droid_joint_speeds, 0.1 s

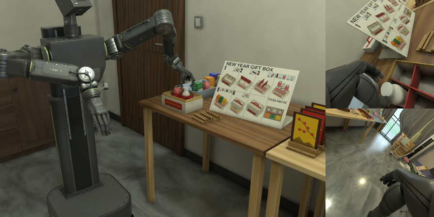R joints 101 35 -108 107 57 -67 83, 556 -90 925, 0 0 -100, 100 0 0, 81, tips 13 -10 103, 18 89 104, 3 90 105, -11 90 102, -24 88 86. L joints 124 28 109 125 131 51 66, 199 605 883, 2 -1 -100, -44 -90 1, 42, tips 12 -12 105, 20 -66 106, 5 -66 106, -9 -34 54, -19 -34 48. Torso joints 668. Base. Camera 1550 -499 1386, -77 53 -35, 57 82 -2

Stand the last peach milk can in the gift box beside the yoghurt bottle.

[0.02, 0.00, 0.01, 0.00, 0.03, -0.01, -0.02, 0.00, 0.000, 0.000, 0.000, 0.000, 0.000, 0.000, 0.000, 0.000, 0.000, 0.000, 0.000, 0.000, 0.000, 0.000, 0.000, 0.24, 0.56, -0.48, -0.99, -1.08, 0.23, 0.24, 0.26, 0.000, 0.023, 0.000, 0.008, -0.026, 0.000, 0.000, -0.026, 0.000, 0.000, 0.000, 0.000, 0.010, 0.002, 0.008, -0.012, 0.000, 0.000, 0.00]
